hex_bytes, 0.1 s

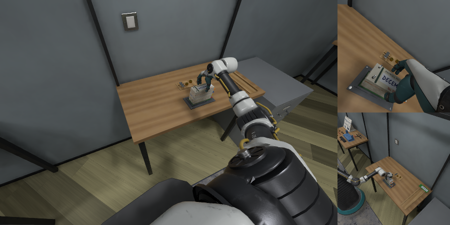R 222 542 669, -1 100 0, -41 0 91, 64, tips 15 7 125, 24 86 125, 7 86 126, -10 42 59, -22 40 54. Base. Head -34 49. Camera 662, 1 77 64, 100 -1 0

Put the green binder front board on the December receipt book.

8068007C780180180E5318008008008008008008008008008017F08178097EE81A800800800800800
